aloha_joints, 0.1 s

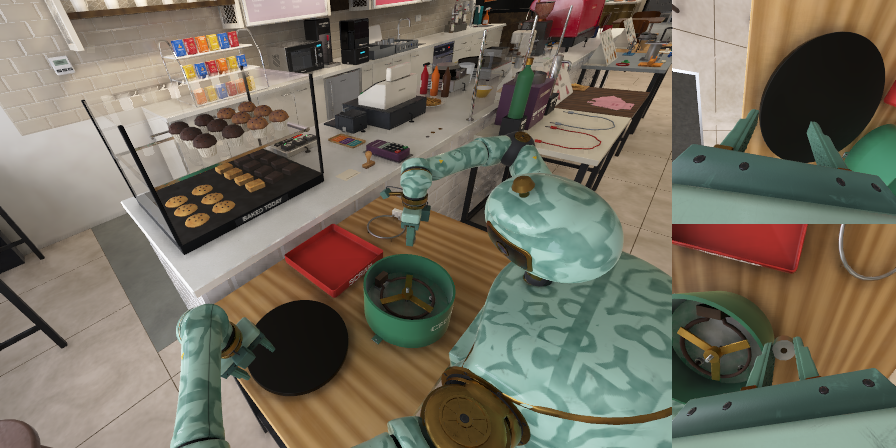R joints 134 42 -107 113 -101 102 -171, 477 -175 141, 0 1 -100, 44 -90 -1, 27. L joints 100 67 -80 95 137 -104 61, 533 345 68, 0 -31 -95, 0 -95 31, 69. Torso joints 195. Base. Camera 90 442 730, 61 -52 -59, -69 -72 -8
[1.744, 1.164, -1.402, 1.653, 2.385, -1.820, 1.062, 0.62, 2.334, 0.735, -1.859, 1.971, -1.767, 1.783, -2.985, 0.25, 0.195, 0.000, 0.000, 0.000]

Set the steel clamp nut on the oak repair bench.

[1.744, 1.164, -1.402, 1.652, 2.385, -1.819, 1.060, 0.62, 2.423, 0.734, -1.996, 1.948, -1.691, 1.688, -3.001, 0.00, 0.195, 0.000, 0.000, 0.000]
